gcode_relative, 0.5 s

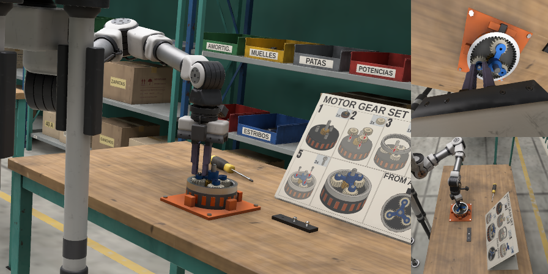R 428 -291 82, 1 -1 -100, 12 -99 1, 14. Base. Camera -1023 -893 464, 91 37 -19, 39 -92 9

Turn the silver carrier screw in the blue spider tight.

G91 G1 X-0.1 Y0.4 Z0.3 A0.0 B0.4 C25.2 S0.0
